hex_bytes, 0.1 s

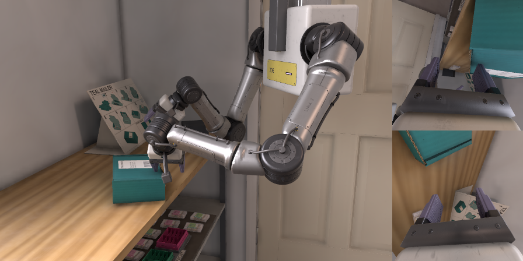R -150 317 1287, -70 71 6, -71 -68 -19, 70. L -92 394 1078, 6 79 61, -99 -1 11, 71. Base. Camera 483, -1 26 97, 100 2 0

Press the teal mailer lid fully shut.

80080080080080080040E7F97FA7F7800800800410800800800
